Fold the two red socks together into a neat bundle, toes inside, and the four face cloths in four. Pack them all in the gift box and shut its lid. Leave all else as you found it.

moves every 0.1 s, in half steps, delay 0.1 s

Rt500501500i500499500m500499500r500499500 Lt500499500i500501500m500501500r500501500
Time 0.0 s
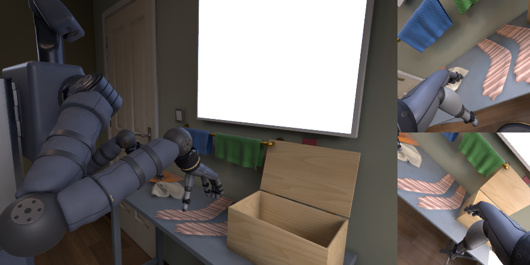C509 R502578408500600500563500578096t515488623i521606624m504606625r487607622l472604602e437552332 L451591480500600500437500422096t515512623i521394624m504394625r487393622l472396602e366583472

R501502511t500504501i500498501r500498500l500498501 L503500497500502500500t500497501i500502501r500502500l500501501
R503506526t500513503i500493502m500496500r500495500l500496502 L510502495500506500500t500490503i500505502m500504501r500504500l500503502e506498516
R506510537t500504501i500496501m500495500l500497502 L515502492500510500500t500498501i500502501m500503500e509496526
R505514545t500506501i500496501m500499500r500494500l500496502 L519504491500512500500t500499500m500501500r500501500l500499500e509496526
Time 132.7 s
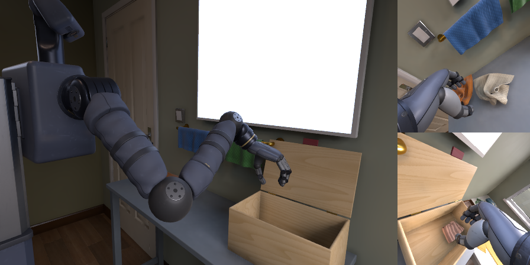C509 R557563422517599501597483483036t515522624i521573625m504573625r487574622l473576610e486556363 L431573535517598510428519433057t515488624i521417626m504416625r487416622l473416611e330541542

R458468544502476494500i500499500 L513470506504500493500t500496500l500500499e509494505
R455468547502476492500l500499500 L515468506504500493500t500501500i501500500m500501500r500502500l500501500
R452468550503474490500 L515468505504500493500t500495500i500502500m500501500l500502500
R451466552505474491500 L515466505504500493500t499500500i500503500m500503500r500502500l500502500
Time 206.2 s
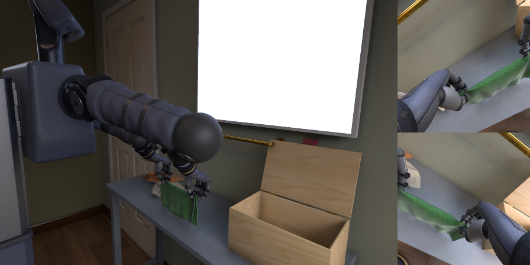C509 R497594451489599509573502568000t516541623i521557625m505556624r488551621l473554609e501520354 L464594486508599489426498432001t516459622i521444625m504442624r488448621l472445609e386537534

R503526503494500505500 L505526504494500505500
R507524506497500503500 L505524504497500503500
R506522508 L505524506497500503500
R508520507498500501500t501510496 L508522507
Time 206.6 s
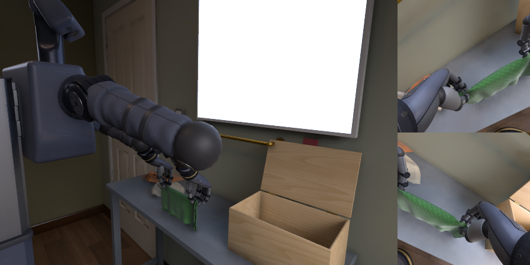C509 R497600452486599506573506568000t516541623i521557625m505556624r488550621l473554609e501525356 L465600487505599485427494432001t516459622i521444625m504442624r488449621l472445609e386539533

R514520510 L513518512
R518518516 L516518515
R521518521 L522518519e507498496
R523518521 L523518521e509496497
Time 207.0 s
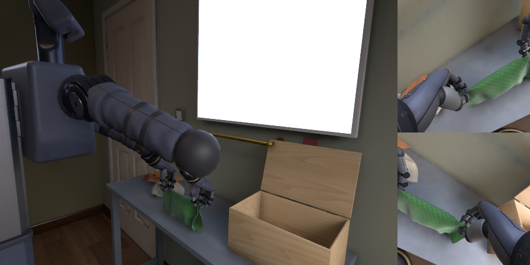C509 R501604455485599505573508568000t515541623i521557625m505556624r488550621l473554609e501529359 L468604490504599485427493432001t516459622i521444625m504442624r488449621l472445609e386541532

R523518521 L523518521
R522518519502500499500 L521518521
R520518518503500497500 L519518520503500497500
R520520518503500497500 L520520518
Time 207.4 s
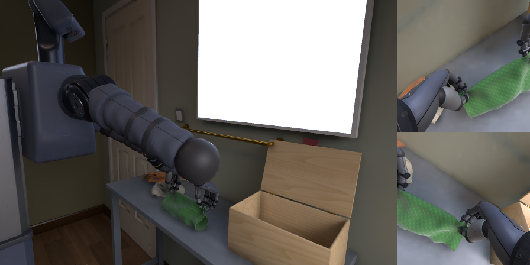C509 R506608460486599506573507568000t515541623i521557625m505556624r488550621l473554609e501534362 L473608495504599485427493432001t516459622i521444625m504442624r488449621l472445609e388541531

R519520520504500495500 L522520519504500495500
R521520521504502495500 L522518519504498495500
R522520519506502495500 L520518518504498495500
R520518518506500495500 L519518520506500495500
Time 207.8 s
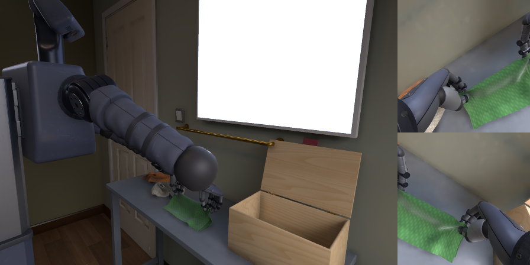C509 R511613464489599508574503568000t515541623i521557625m505556624r488550621l473554609e500539366 L478613499508599488427497432001t516459622i521444625m504442624r488449621l472445609e389543529

R518518516504500495500 L518520518506500495500e509502492
R520518518504500495500 L520518516504500495500
R520518518503500497500 L520518518504500495500
R518516518503500497500 L518518518503500497500
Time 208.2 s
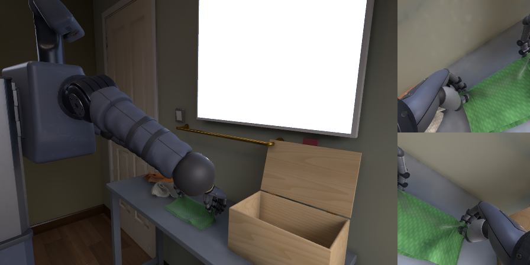C509 R515617468492599511573498568000t515542623i521557625m505556624r488550621l473554609e499543369 L483617503511599491427502432001t516459622i521444625m504442624r488449621l472445609e391544527

R518514518503500497500 L518514518503500497500
R516512515503500497500 L516512517503500497500
R515510513503500497500 L514510515503500497500
R514510515503500497500 L513510512
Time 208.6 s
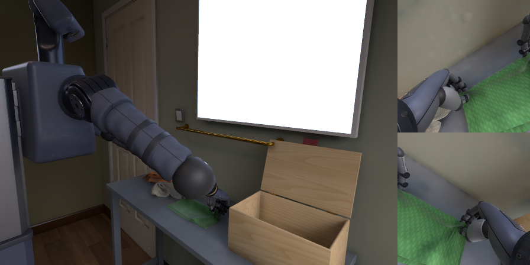C509 R519620472494599513573495568000t515542623i521557625m505556624r488550621l473554609e498547372 L487620507513599493427505432001t516459622i521444625m504442624r488449621l472445609e392545524

R513508512 L514508510501500498500
R512506510 L512506510501500498500
R507504506501500498500 L506502508
hold
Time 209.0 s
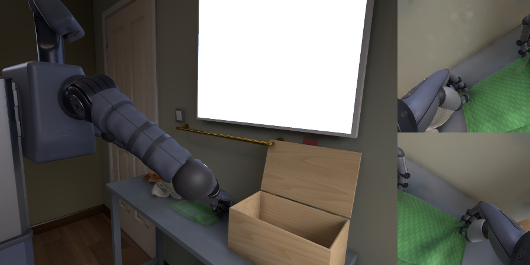C509 R522622475496599514573493568000t515542623i521557625m505556624r488550621l473554609e498549375 L490622509514599494427506432001t516459622i521444625m504442624r488449621l472445609e394546522

R498498499
hold
hold
hold
R502500501t501509497i500493498r500501500 L502500501
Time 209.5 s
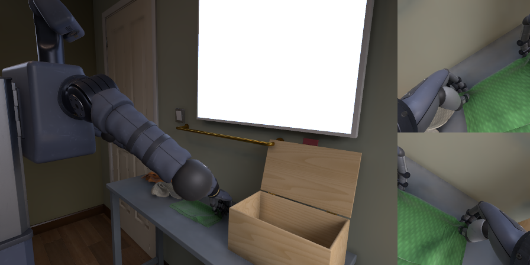C509 R522622475496599515573493568000t515542623i521557625m505556624r488550621l473554609e498549375 L490622509514599494427507432001t516459622i521444625m504442624r488449621l472445609e394546522

R503500503t500503499i500497499m499500500r499504500l500503500 L503500503
R503500505501500502500t500496501i500501500m499503501r499508500l500506500 L503500503t500495499i500505499m501501500r500498500l500499500
R503498505t499491501i500504500m500505501r500508500l499509500 L503498503502500499500t499503501i500498500m500498501r499493500l500494500
R503498503t500489501i500506500m500506500r500509500l500507500 L505498504t499509502i500495500m500496501r500492500l500492500
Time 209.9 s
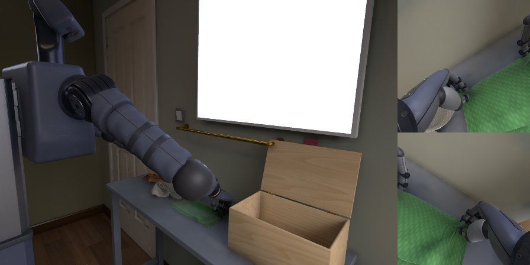C509 R522622475495599515573493568003t515540623i521557625m504557625r487556621l473558609e498549375 L490622510515599494427507432002t516459623i521444625m504442625r488447621l472445609e394546522

R505498504t500493501i500504500m500504500l500505500 L505500504t499509502i500494500r500491500
R505498506t500495500i500504500m500505500r500506500l500505500 L505500506t500510501i500493500m500495500r500492500l500493500
R505498506t500496500i500504500m500504500r500505500l500505500 L505498506t500505500i500496500m500497500r500495500
R505498506t500496500i500505500m500505500r500505500l500505500 L505496506t500505500i500495500m500495500r500494500l500494500
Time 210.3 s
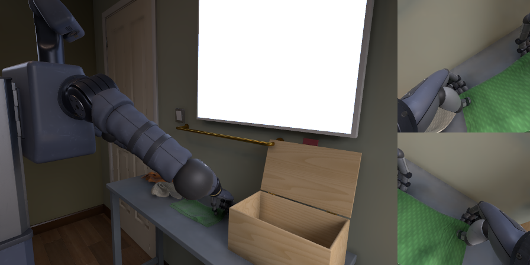C509 R524621476495599515573493568018t515530624i521563625m504564625r487564621l472566609e498549376 L491622511515599495427508432018t515470625i521437625m504437625r488437621l472435609e395546522

R505498506t500496500l500504500 L505498506i500497500m500497500r500497500
R505496506t500496500i500504500m500504500r500504500l500505500 L505498506t500505500i500495500m500495500r500495500l500495500
R505494506t500496500i500504500m500504500r500504500 L505496504i500497500m500497500e508490500
R505490504t500495500i500505500m500505500r500505500l500505500 L505490504t500505500i500495500m500495500r500495500l500495500
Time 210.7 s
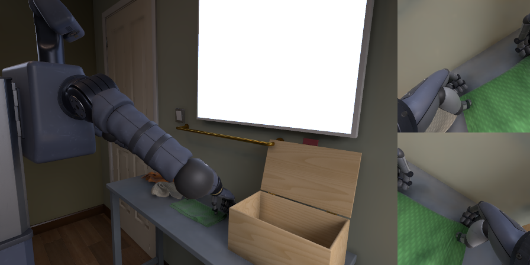C509 R525621477495599515573493568028t515525624i521569625m504569625r487569621l472571609e499549377 L493621512515599495427508432028t515474624i521432625m504432625r488431621l472429609e395546521

R503484503 L503484503
R503476503t500495500i500504500m500504500r500504500l500504500e510484501 L503474503t500505500i500495500m500495500r500495500l500495500
R501472502 L501472504
R502480501 L499482502
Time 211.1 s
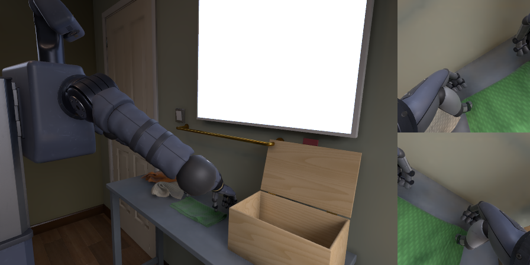C509 R526617478495599515573493568038t515520624i521574625m504574625r487574621l472576609e500547378 L494617513515599495427508432038t515479624i521427625m504426625r488426621l472424609e396543523

L500494500i500499500
hold
hold
R494490500496492499500t500498500i500503500m500503500r500503500l500503500 L489488501499500502500t500502500i500499500m500498500r500499500l500498500
R487480500494484498500t500496500i500504500m500504500r500504500l500505500 L477476501501498504500t500503500i500497500m500497500r500497500l500497500
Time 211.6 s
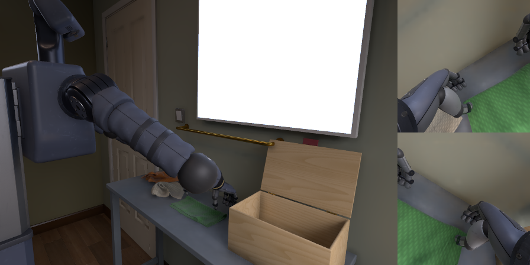C509 R526615478495599515573493568041t515519624i521575625m504575625r487575621l472577609e501546377 L494615513515599495427508432041t515481624i521425625m504425625r488425621l472423609e396542524

R485476502494480498500t500496500i500504500m500504500r500504500 L469472506501498504500i500498500
R484480499494478498500t500496500i500503500m500503500r500503500l500503500 L467474505501500504500t500503500i500498500m500498500l500498500
R484484499494476498500t500497500i500503500m500503500r500503500l500503500 L467476507503500505500r500499500
R485490500496476499500t500496500i500503500m500503500r500503500l501503500 L467476505i500498500m500498500r500498500l500498500
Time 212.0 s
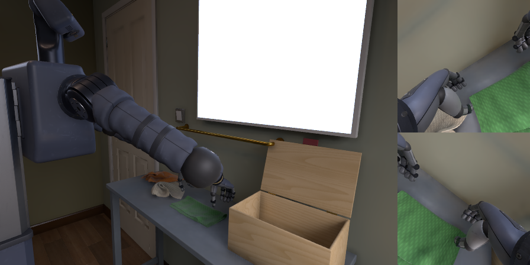C509 R523611478495599510563495578049t515515624i521579625m504579625r487580621l472582609e503542377 L487610514512599496427506432046t515484624i521423625m504422625r488422621l472420609e392539529

R485494502497474497500i500504500m500503500r500504500l501503500 L467478507501500502500e480482525
R482498503497470497500t500497500m500503500l500503500 L466478509501500504500t500502500i500498500m500498500r500498500l500498500
R480500503499468498500t501496500i500504500m500504500r500504500l500503500 L466480511501500504500
R480500503499468498500 L466482511501500502500i500498500r500498500
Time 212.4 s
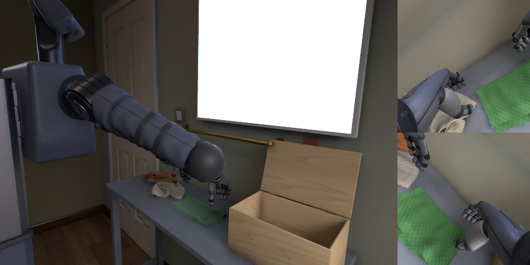C509 R519610478495600506545497589057t514511624i521583625m504583625r487584621l473586609e505538377 L480605516510600497427505432050t514485624i521421625m504420625r488420621l472418609e387535534

R478500504499466498500t500496500i500504500m500504500r500504500l500503500 L465482513501500502500l501499500
R477498506499466498500t500497500 L465482513501500504500t501502500i500498500m500499500l501498500
R477498506499464498500t500496500i500504500m500504500r500504500l500503499 L463484514
R477500506499464498500l500503499 L463484514501500502500m500498500r500499500l500499500e471482521
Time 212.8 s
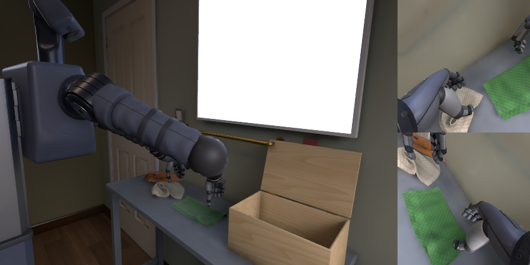C509 R514609479496600504521497598066t515507624i521587625m504587625r487588621l472590609e507536378 L472601518507600499427504432053t515487624i521419625m504419625r488418621l473416609e381533539

R479500506501464498500t500497500i500503500m500503500r500503500l500504499 L462484516501500502500t500501500i500499500
R481500507501464498500t500497500i500502500m500502500r500502500l500503499 L461484518501500504500t500501500i500499500m500498500r500498500l500499500
R481500507501466498500 L461486520t500501500i500499500
R483500508501468498500 L459486519t500502500i500499500l500499500
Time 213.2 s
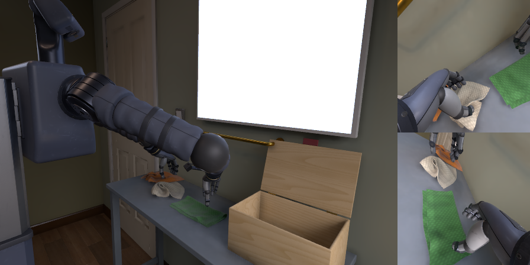C509 R510610480497600502493497600073t515503624i521591625m504591625r487591621l473592608e508534381 L463597522505600499427504432056t515489624i521418625m504417625r487417621l473415609e373530543

R483502508501468498500 L459486519501500502500i500499500
R485502508501470498500 L458486521501500504500i500498500m500499500r500499500l500499500e464478516
R487506509501472498500 L458488523e462476516
R487510509501472498500 L456490522499500504500t500501500m500499500r500499500l500499500
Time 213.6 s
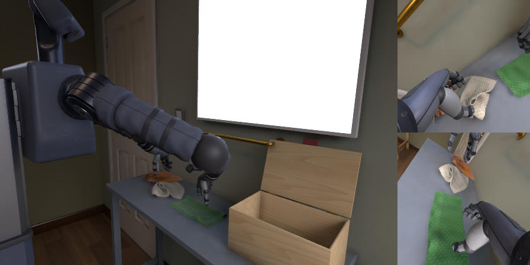C509 R506610482498600502469497595074t515502624i521591625m504591625r487592621l472594608e508536385 L454594526504600500427503432059t515490624i521417625m504417625r487416621l472414609e365526547

R487512509500472500500 L455488524
R488514507500472500500e500508527 L457488527t500501500m500499500r500499500
R488516507501474498500 L455490526499500502500
R489518507501474498500 L452492528501500504500t500501500i500499500r500499500l500499500
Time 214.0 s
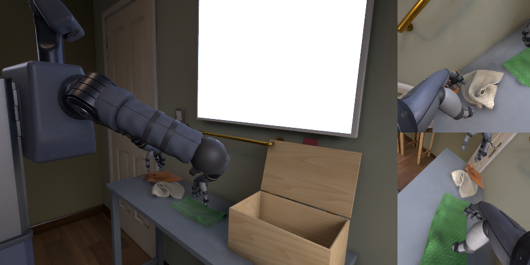C509 R503613484498600502449497586074t515502624i521591625m504591625r487592621l472594608e508538390 L444591532502600500427501432060t515491624i521416625m504416625r487415621l472413609e354523550

R489520509500474500500 L454492530
R491518510500478500500 L457494527499500502500e455480503
R494510507500488500500 L474496517e472484502
R498502501500496500500
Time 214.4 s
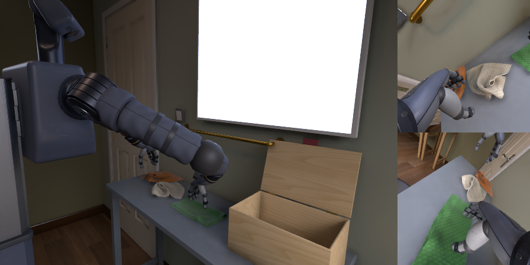C509 R501617486498600502433497574074t515502624i521591625m504591625r487592621l472594608e506542397 L433590539500600500427500432062t515492624i521415625m504415625r487414621l472411609e342519551

L500500500
hold
hold
hold
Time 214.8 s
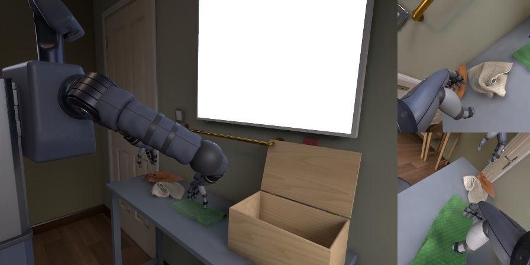C509 R501617486498600502432497574074t515502624i521591625m504591625r487592621l472594608e506542397 L433590539500600500427500432062t515492624i521415625m504415625r487414621l472411609e342519551

R500506500
R500514500498500499500
R500520500
R501522498
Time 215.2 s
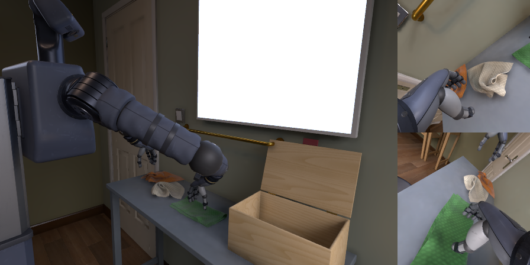C509 R501618486498600502432498574074t515502624i521591625m504591625r487592621l472594608e506543398 L433590539500600500427500432062t515492624i521415625m504415625r487414621l472411609e342519551

R501518498
R502514501
R502508501
hold
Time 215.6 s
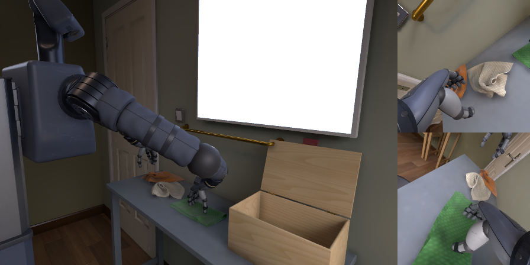C509 R501623486498600501432498574074t515502624i521591625m504591625r487592621l472594608e505545399 L433590539500600500427500432062t515492624i521415625m504415625r487414621l472411609e342519551

hold
R498502499
R498504499
hold
R500502500
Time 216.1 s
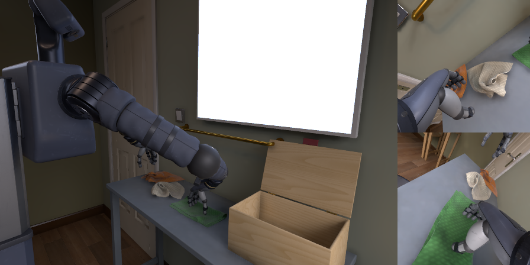C509 R501624486498600501432498574074t515502624i521591625m504591625r487592621l472594608e505545399 L433590539500600500427500432062t515492624i521415625m504415625r487414621l472411609e342519551

R500504500
R500506500
R500506500t500506500i500497500m500499500r500494500l500494502
Rt500513500i500493500m500497500
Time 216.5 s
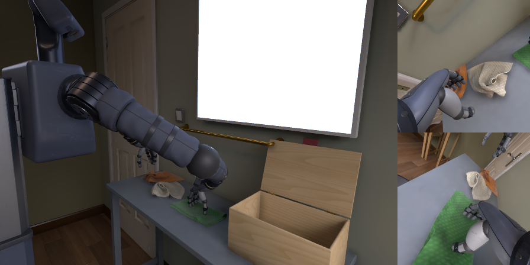C509 R501624486499600501432498574075t515501624i521591625m504591625r487592621l472594608e504545400 L433590539500600500427500432062t515492624i521415625m504415625r487414621l472411609e342519551

Rt501521500i500490500m500495500r500494500l500495501
R500506500t501518500i500491500m500494500r500496500l500496500
Rt501515499i500493500m500493500r500494500l500495500
Rt500508499i500495500m500493500r500493500l500493500
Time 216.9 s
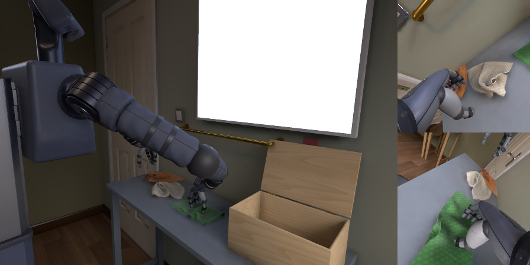C509 R501624486499600501432498574053t515516624i521581625m504586625r487584621l472586609e504545400 L433590539500600500427500432062t515492624i521415625m504415625r487414621l472411609e342519551

R498506499t500504500i500497500l500496500
Rt500497500i500501500m500499500r500500501l500501500 L500500500
Rt500491500i500505500m500502500r500505500l500504500
Rt500490500i500506500m500503500r500506500l500504500
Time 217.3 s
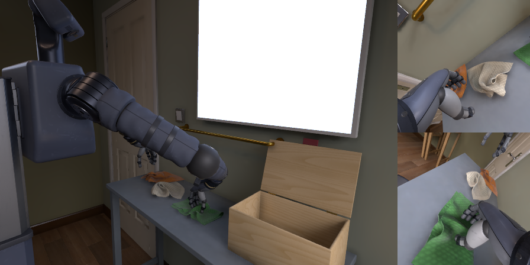C509 R501624486499600501432498574046t515519624i521579625m504582625r487580622l472582609e504545400 L433590539500600500427500432062t515492624i521415625m504415625r487414621l472411609e342519551

Rt500489500i500506500m500503500l500504500
Rt500491501i500504500
Rt500492501i500503500
hold
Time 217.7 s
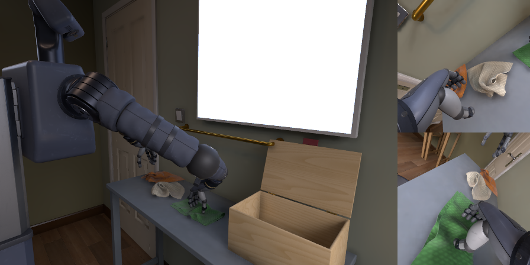C509 R501624486499600501432498574059t515510624i521585625m504584625r487585622l472587609e504545400 L433590539500600500427500432062t515492624i521415625m504415625r487414621l472411609e342519551

Rt500505500i500498500m500499500r500495500l500494500
R501508496t501514499i500493500m500497500
Rt501522498i500489500m500495500
Rt501523497i500490500m500495500
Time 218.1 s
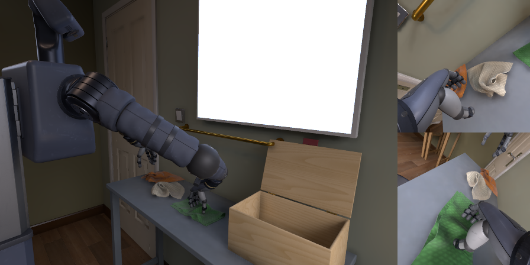C509 R501624486499600501432498574049t515517624i521580625m504582625r487580622l472581609e504545400 L433590539500600500427500432062t515492624i521415625m504415625r487414621l472411609e342519551

R500506500t501520497i500490499m500493500r500496500l500496500
Rt501509499m500493500r500492500l500493500
R501506498t500502500r500494500
Rt500492501i500501500m500499500r500498500l500499500
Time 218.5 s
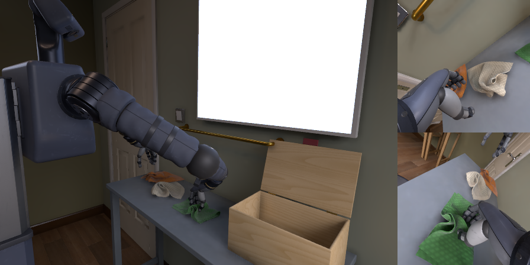C509 R501624487498600502432498574025t516534622i521572625m504575625r487575622l472576609e504545400 L433590539500600500427500432062t515492624i521415625m504415625r487414621l472411609e342519551

Rt499486502i500504500m500502500r500503500l500504500
Rt499484503i500505501r500504500
Rt499486502i500505501m500502501
Rt499487501i500504501
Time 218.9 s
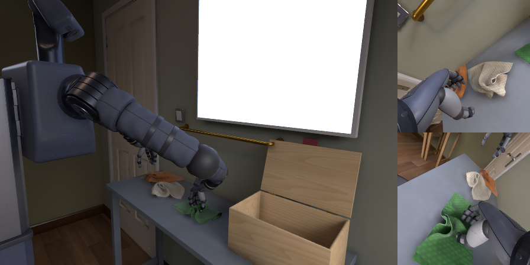C509 R501624487498600502432498574037t515524624i521575625m504576625r487577622l472579610e504545400 L433590539500600500427500432062t515492624i521415625m504415625r487414621l472411609e342519551

Rt500489500
Rt500490500i500502500
Rt500503501i500498500m500499500r500494500l500494500
R501508496t501513499i500494499m500497499
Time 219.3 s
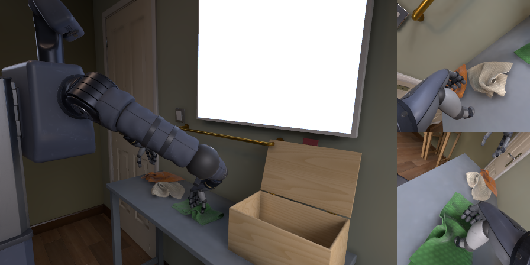C509 R501624487499600502432498574047t515515624i521577626m504577625r487577622l472579610e504545400 L433590539500600500427500432062t515492624i521415625m504415625r487414621l472411609e342519551

Rt502521497i500490499m500495499
Rt502523495i500490498m500495499
Rt502517496i500491498m500495499r500497500l501498500
Rt500508499m500495500r500495500l501496500
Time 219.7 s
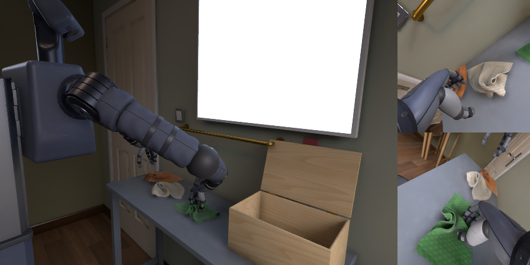C509 R501624486499600502432498574020t516535621i521568624m504572624r487571622l472573610e504545400 L433590539500600500427500432062t515492624i521415625m504415625r487414621l472411609e342519551

Rt500505499i500494499m500495500l500495500
R501506496m500495500r500496500l500496500
Rt499500500i500498501r500496500l500496500
R502508499t499497501i500501501m501497500
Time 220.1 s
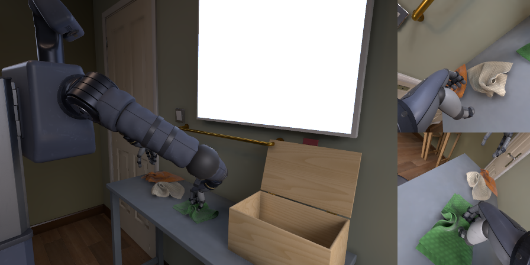C509 R501624486498600502432497574011t517539621i521563623m504569624r487566622l472568610e504546400 L433590539500600500427500432062t515492624i521415625m504415625r487414621l472411609e342519551

Rt499495502i500502501l500498500
R501508496t499495502r500498500l500498500
Rt499495502i500503501m500499501r500499500l500499500
Rt499494502r500501500l500501500
Ri500504501m500502501r500499500l500500499
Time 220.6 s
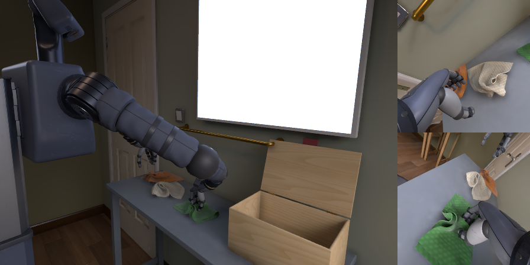C509 R501624487498600502432497574014t516535622i521563624m504567625r487563622l472565610e504546400 L433590539500600500427500432062t515492624i521415625m504415625r487414621l472411609e342519551

Rt500502500i500499500m500499500l500499500
R504508495t501510497i500495499m500497499
Rt501514495i500493498m500496499
Ri500493498m500496499
Rm500496499r500499500
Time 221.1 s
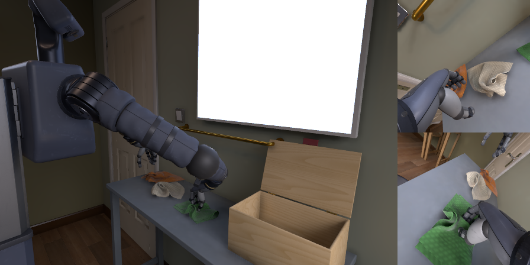C509 R501624486498600502432497574009t516540621i521561624m504566624r487562622l472564609e504546400 L433590539500600500427500432062t515492624i521415625m504415625r487414621l472411609e342519551

R501506498l500499500
Rt500507498
Rt500508498i499494499m500497500
Rr500499500
R501508496t500508497i499493498r500498500l500499500
Rt501509496i500492498m500496499l500498500
Rt501510496r500498500
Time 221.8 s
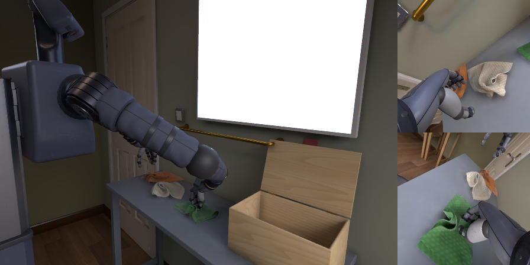C509 R501624486498600502432497574004t516543621i520560624m504563624r487560622l472562609e504546400 L433590539500600500427500432062t515492624i521415625m504415625r487414621l472411609e342519551

hold
R501508496l500499500
hold
Rr500499500
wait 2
R501492498
R501480496
R501472498i500492497m500497499r500499499
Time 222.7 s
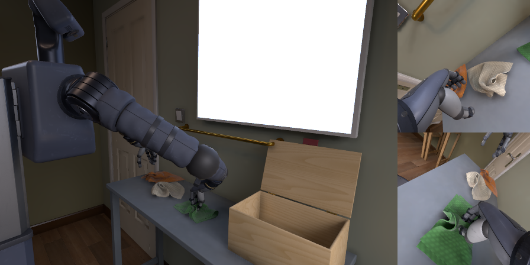C509 R501623486498600502432498574003t517543621i521560625m504562624r487559622l472560609e504545399 L433590539500600500427500432062t515492624i521415625m504415625r487414621l472411609e342519551

R501466498l500499500
R501458496
R499454496500502500500
R500452492500508500500
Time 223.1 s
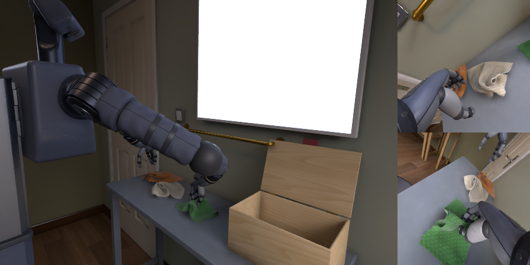C509 R501616486499600501432498574003t517543621i521560624m504561624r487558621l472560609e506542397 L433590539500600500427500432062t515492624i521415625m504415625r487414621l472411609e342519551

R499448489500514500500
R500446487498518499500
R501446484498522499500
R499452481500524500500t500511496e509464461
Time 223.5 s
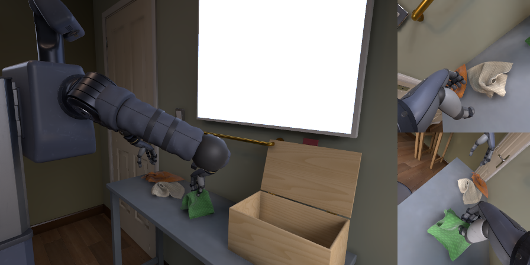C509 R501605483499600501440499580003t517543621i521560624m504561624r487558621l472559609e509536390 L433590539500600500427500432062t515492624i521415625m504415625r487414621l472411609e342519551

R500456477500524500500
R502458473500522500500r500499500
R501460469502524501500m500497500
R503460463501526502500i499491497m500497499
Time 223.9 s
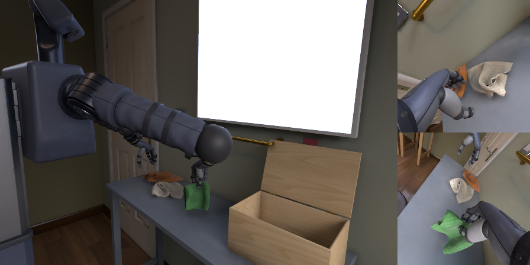C509 R501594478500600501455499589002t516543622i522560625m504561624r487558621l472559609e510528381 L433590539500600500427500432062t515492624i521415625m504415625r487414621l472411609e342519551

R504462457499526502500
R506464452500526500500r500499500l500499500
R506464450502528501500i499490497
R508466446502528501500
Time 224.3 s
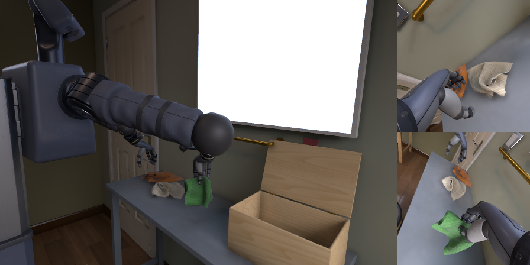C509 R502586469500600502474498597002t516543622i521560625m504561624r487558621l472559609e508520368 L433590539500600500427500432062t515492624i521415625m504415625r487414621l472411609e342519551

R508470444502528501500
R509476442502528501500t502511495m501497499
R509480442502528501500
R511482443502528501500
